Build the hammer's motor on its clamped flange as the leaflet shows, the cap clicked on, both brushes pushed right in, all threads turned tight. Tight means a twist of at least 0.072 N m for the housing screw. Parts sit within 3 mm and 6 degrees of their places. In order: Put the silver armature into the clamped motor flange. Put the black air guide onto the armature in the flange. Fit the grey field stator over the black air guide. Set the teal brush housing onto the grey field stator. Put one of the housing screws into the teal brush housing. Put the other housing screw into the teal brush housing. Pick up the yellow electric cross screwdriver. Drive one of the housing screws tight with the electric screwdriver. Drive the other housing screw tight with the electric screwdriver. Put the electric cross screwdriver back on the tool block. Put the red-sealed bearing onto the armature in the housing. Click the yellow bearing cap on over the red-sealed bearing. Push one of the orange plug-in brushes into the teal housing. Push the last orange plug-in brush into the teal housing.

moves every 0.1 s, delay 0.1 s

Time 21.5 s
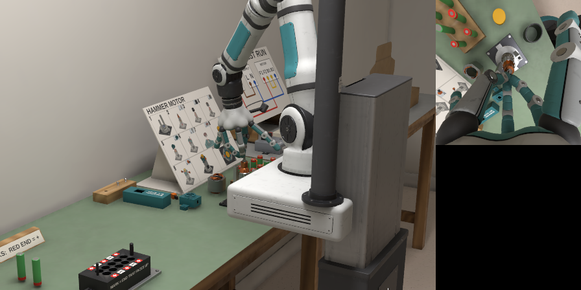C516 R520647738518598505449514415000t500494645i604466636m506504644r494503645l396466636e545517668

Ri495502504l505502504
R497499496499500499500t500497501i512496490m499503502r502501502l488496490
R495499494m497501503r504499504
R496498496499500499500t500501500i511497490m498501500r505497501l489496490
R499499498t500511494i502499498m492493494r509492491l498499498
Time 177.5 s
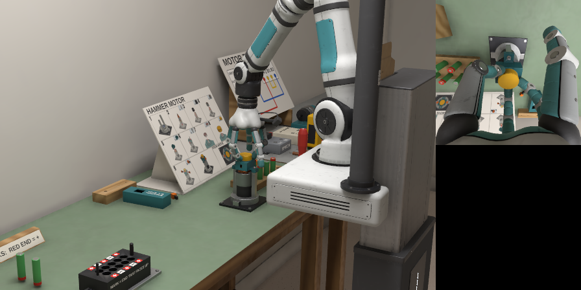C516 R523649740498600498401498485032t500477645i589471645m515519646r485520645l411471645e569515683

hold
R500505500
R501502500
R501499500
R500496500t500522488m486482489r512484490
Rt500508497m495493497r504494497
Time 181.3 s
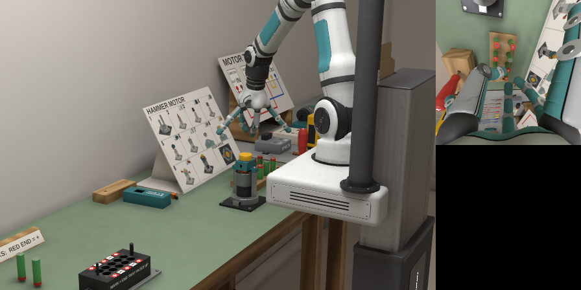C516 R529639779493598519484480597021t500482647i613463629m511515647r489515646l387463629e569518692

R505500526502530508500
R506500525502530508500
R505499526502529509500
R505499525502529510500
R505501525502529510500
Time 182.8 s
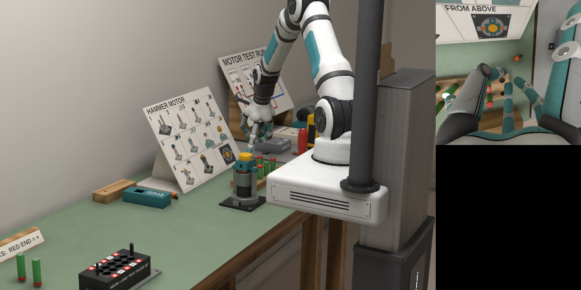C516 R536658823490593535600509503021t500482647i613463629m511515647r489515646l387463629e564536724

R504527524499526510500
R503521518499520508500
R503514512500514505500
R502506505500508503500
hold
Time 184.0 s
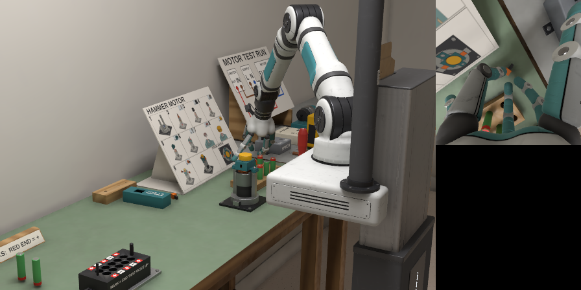C516 R537672835491593536588524460021t500482647i613463629m511515647r489515646l387463629e563549736

hold
hold
R500501500497500498500
R500503501492500495500
R498507502487501493500
R498510503484501491500
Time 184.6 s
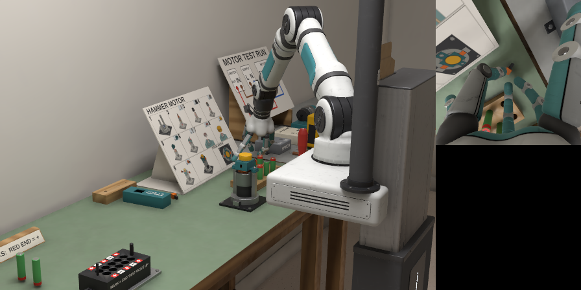C516 R537673835494595531589519459021t500482647i613463629m511515647r489515646l387463629e562551737

R498513503484501491500
R499515502486501492500
R500515500492501495500
R500513499497500498500
R500507499
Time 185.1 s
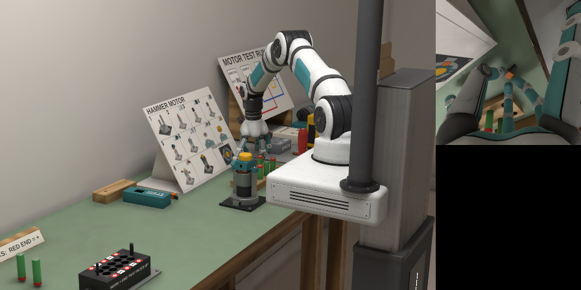C516 R537681836508599506589495455021t500482647i613463629m511515647r489515646l387463629e557569746

hold
hold
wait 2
R500499500t500502500m498498500r500499501
R500499500500501500500t500505500m497496500r502497501
Rt500505500m496495500r503496500
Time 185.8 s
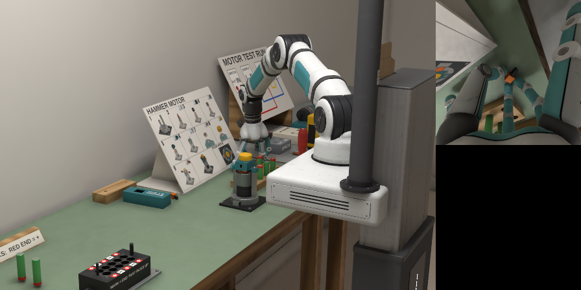C516 R536683836508599506589495456020t500483647i613463629m511515647r489515647l387463629e557571747

Rt500505500m496495500r504495500
Rt500502499r504495499
Rt500503498i499501501m498497498r502497498l501501501
Rt500506496i497501503m497496496r502497496l504501503
Rt500505497i495502505m498497497r501498498l505502505
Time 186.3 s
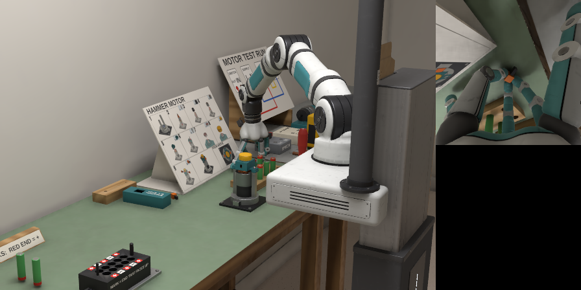C516 R536683836508599505589495455012t500485647i612463630m508511648r492511647l388463630e557572747

Rt500504498i495502504l506502505
Rr501499499l506502505
Ri498501502l504501503
R500497498501499500500i495501503l504501503
R500488494502496501500
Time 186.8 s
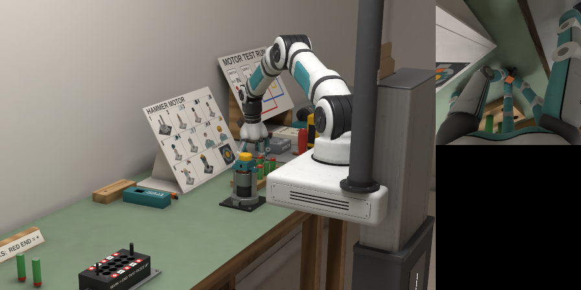C516 R537683836508599506589495455012t500486646i607465634m508512647r491511646l395466636e557572747

R500478489503491502500i497501502m498496498l503501502
R500467482506485503500i498501502
R499460476508480503500t500504498l502501501
R499454472509477503500i497501502m497495497r502499499l502501501
R499454470510475502500t500505498l503501502
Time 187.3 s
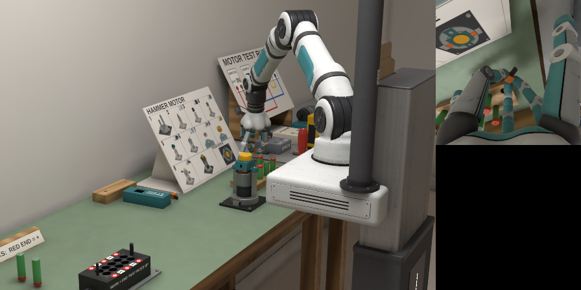C516 R536668828501599517598502479012t500486646i602467638m509512647r491511646l399467638e559553738

R499457469511473500500
R498462467510472498500i498501501
R498470466508471496500
R498478466506471494500
R498487466505471493500
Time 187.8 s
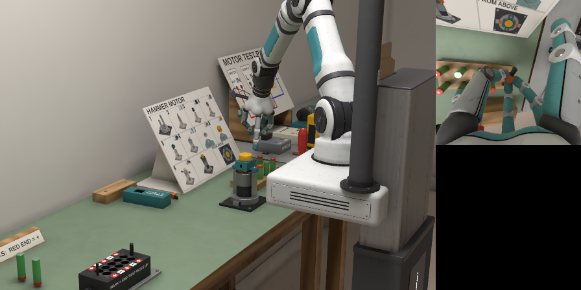C516 R535648812491594533595499531012t500487647i599468640m508511647r492511646l401468640e565529715

R498493467503471492500
R499498467502471491500i499500501l501500501
R498499466502471490500
R498500466503471490500
R498499467503471491500
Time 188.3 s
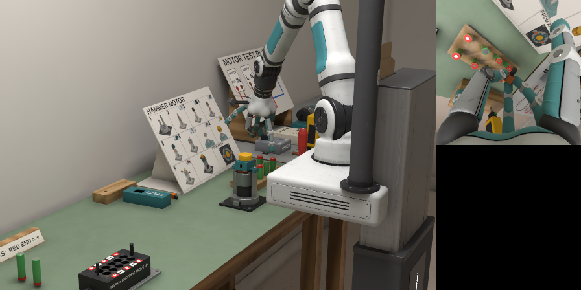C516 R533646794488594533564482575012t500487647i598468641m508511647r492511646l402468641e568521702

R499499466502471491500
R498500466501471491500
R498501467500471491500
R498501468499471491500
R498501469496471492500
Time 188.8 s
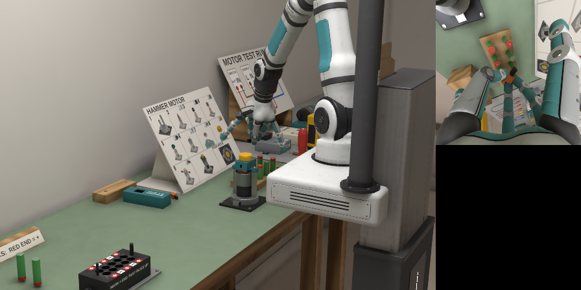C516 R532646776487595529512472595012t500487647i597468641m508511647r492511646l402468641e570517691

R498502469494471492500
R498504471492472493500
R499505472490473494500
R498507473489473495500
R498509475490475496500
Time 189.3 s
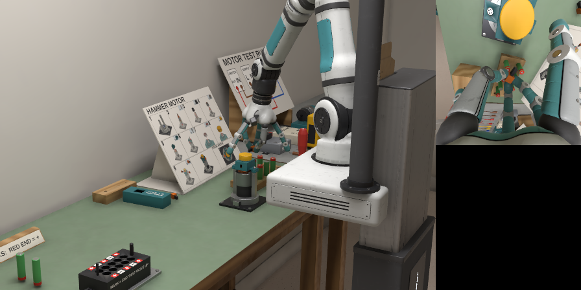C516 R531648759489599510459486590012t500487647i597468641m508511647r492511646l402468641e571516687

R499512481492481498500
R500514488495488499500t500505497m497494497r501499500l499500499
R501510494497494499500
hold
Rl501500500
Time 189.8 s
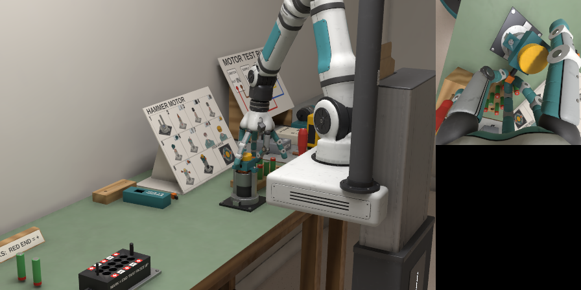C516 R530654752492600497437497578012t500487646i597468641m509512647r492511647l402468640e568518691

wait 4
R501500501
hold
hold
hold
R501499499500501501500
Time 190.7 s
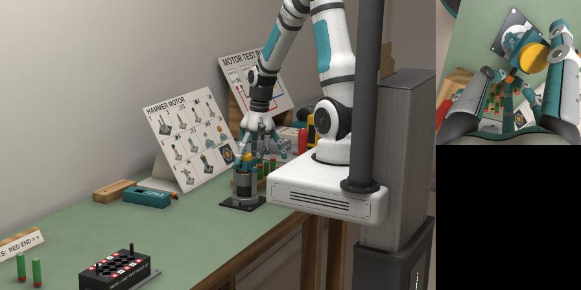C516 R531654752492600497437497578012t500487646i597468641m509512647r492511647l403468641e568518692

R501499498500502501500
R500498497500502500500
R499499496
R498499496
R498499496
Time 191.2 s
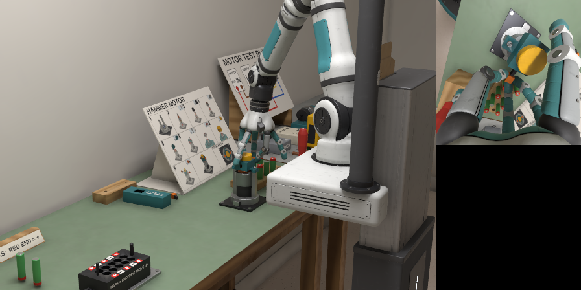C516 R530654751492600497439497579012t500487646i597468641m509512647r492511647l403468641e568518691

R498499496
R498500496
R499500497
hold
hold
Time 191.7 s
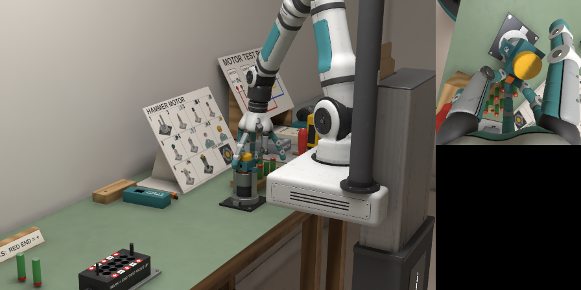C516 R529654749492600497439497579012t500487646i597468641m509512647r492511647l403468641e568517690

R501499499
R500499498
R500498497500501499500
hold
R500499499
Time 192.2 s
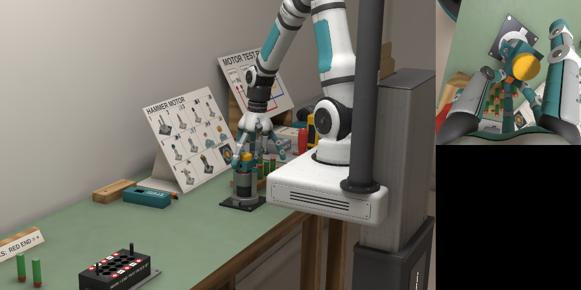C516 R529654748492600497440498580012t500487646i597468641m509512647r492511647l403468641e568517689

hold
hold
Rt500503499m497495497r501499500
Rt500501500m499498499r501500500
Rt500499500m500501500r500501500
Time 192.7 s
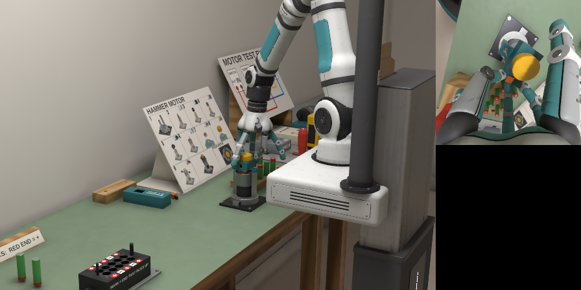C516 R529654748492600497440498580012t500487647i597468641m509512647r492511647l403468641e568517689

Rm501501500r499501500
hold
Rt500498500m501501500r499501500
Rt500496500m502502500r498503500
Rt500495500m502502500
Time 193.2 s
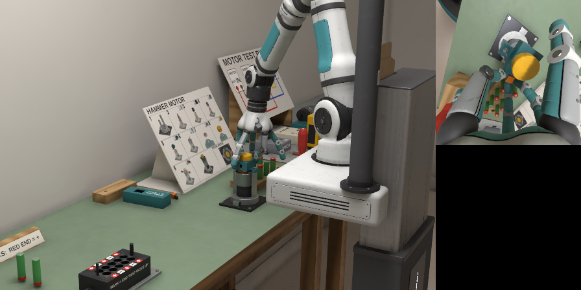C516 R529654748492600497440498580015t500486646i597468641m510514648r491513647l403468641e568517689

Rt500495500
hold
R502499500t500497501
R505499506
R508500513500498499500
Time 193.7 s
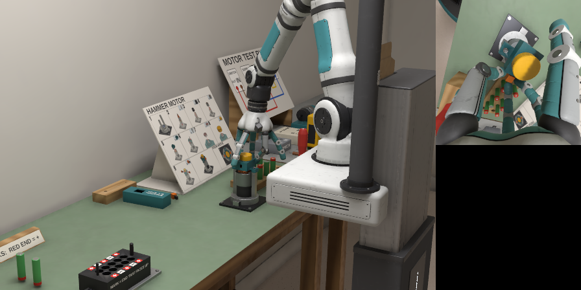C516 R529654749492600497440498580022t500481646i597468641m512515648r489515647l403468641e568517689

R503500516501492497500t500501500i506498496l494498496
R495500514503486496500i510497493m499500499l490497494
R489500506503485496500i512496491l488496491
R488500498502487496500i510497492l491497493
R491499495l495499495
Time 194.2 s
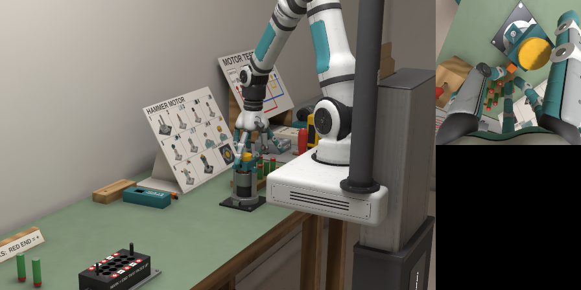C516 R527654754499600499426500567021t500481646i607465634m511515647r489515647l392465634e565519693

R496499494501498499500i504499496
R499499496l495499495
hold
R502500502
R504500504
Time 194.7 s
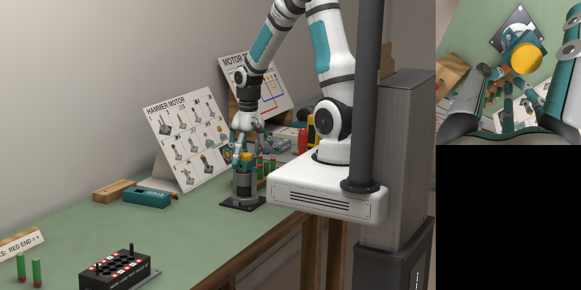C516 R525654753500600500423500564021t500482646i612464629m511515647r489515647l392465634e564519692

hold
R502499501
hold
hold
R499488501
R496478504502499502500
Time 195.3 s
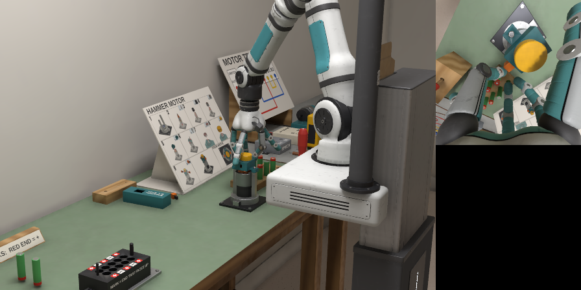C516 R526654754500600500423500564021t500482646i613464629m511515647r489515647l392465634e564519693

R485476512507497505500
R474482521511495507500
R463493524512494508500
R456504522511493508500t500501500m499499500r502498499
R451511514508492506500t500504500m497496500r503495499
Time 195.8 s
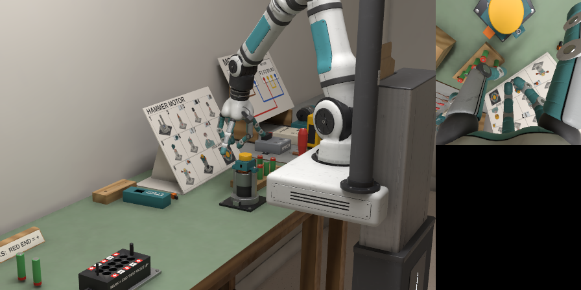C516 R513645763489598515419483556021t500482646i613464629m511515647r489515647l392465634e565518690

R448513505505491504500r503495500
R449515495503491502500t500504500m497496500r503496500
R451517488502491502500t500501500m500499500r501500500
R456521481502491503500t500504498i498501502m498497498r502497498l497499497
R461525477502492504500t500501500i500499500m499498500r501499500l495498495
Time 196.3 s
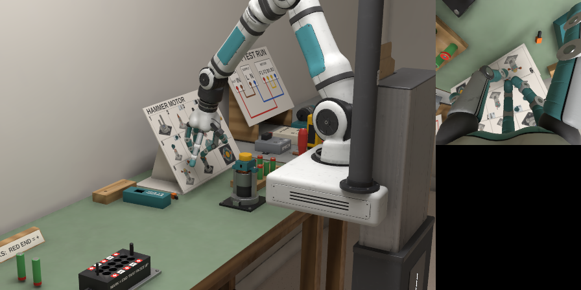C516 R485654763481596520412475541011t500486646i613464629m508511647r492511647l392465634e552524697

R468529472502493505500i500499500m499499500r500499500
R474529471502494505500t500502499i498501502m498498499r502498499l497499497
R482524475502496504500t500503498i494502505m497497498r503497498l501500500
R489517482501498503500t500500501i501500500m499500500r500501500l496499496
R495508491t500501500i501500500m498498499r501499499l496499496
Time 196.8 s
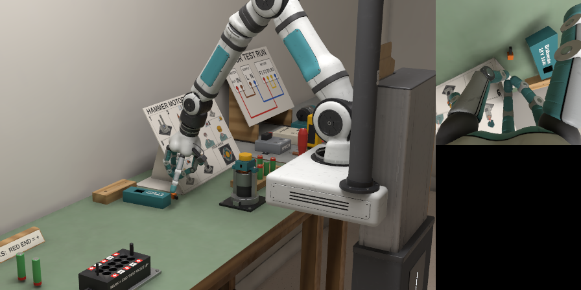C516 R470668749473594521411467531005t500489645i609464632m507509646r493508646l394465635e540530698

R499502497500499501500t500501500i497501503r502499499l497499498
Rt500503498i494502505m498497498r503497498l501500500
Rt500502499r503498499l502500501
Rl503501502
Ri501500499l506502504
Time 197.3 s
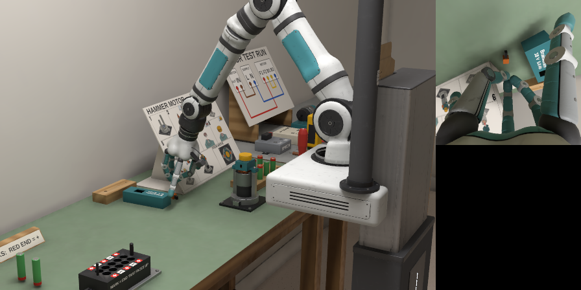C516 R469669748472594521411466530003t500491644i603467638m507507645r494507645l394465635e538531698

R501501501498500497500t500497502i511496491m500502501r500503501l493498494
R499505502494500492500i513496489
R497509503490500487500
R496513504486500482500i506498494r500501501
R497516503487499483500i502499498
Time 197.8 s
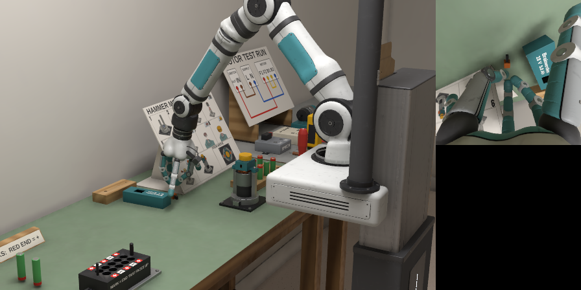C516 R468672748486598511407483532007t500489646i612464630m508509646r493509646l388464630e534534700

R499520502492499489500
R504517499497500495500
R510507494
R514500491
R516500490
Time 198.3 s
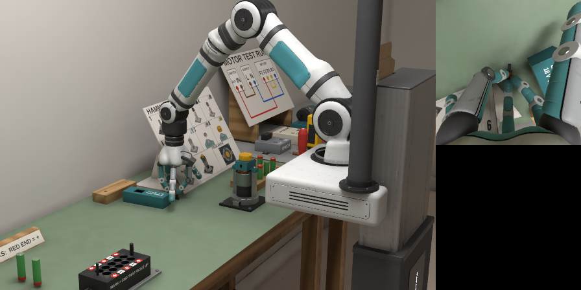C516 R470680747500600500406500533007t500489646i613463629m508509646r493510647l388464629e527543706

R517500491
R517500491
R517499490t500500501m499501500r501500499
R515499491
R511500493
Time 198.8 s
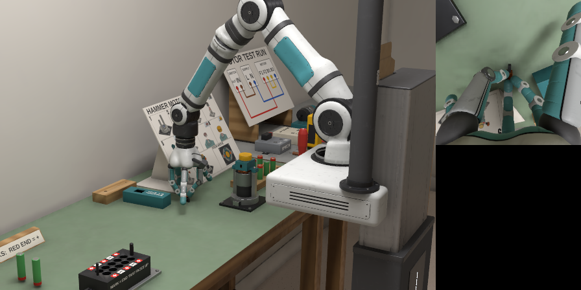C516 R479680742500600500406500533007t500489646i613463629m507509646r493510647l388464629e531539704

R506500497m499500500
R502498499
R501494500t500499500
R501493500
hold
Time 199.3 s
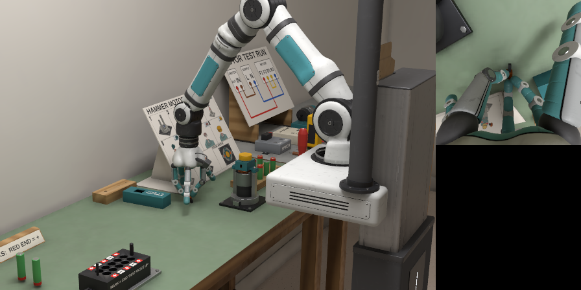C516 R480679741500600500406500533008t500489647i613463629m507510647r493510647l388464629e532537703

hold
hold
R501490500500502501500
R501482500501506502500t500498500m501501500r499501500
R502484500503515504500t500495500m503504500r497504500
R502492500504523507500t500491500m505507500r495507500
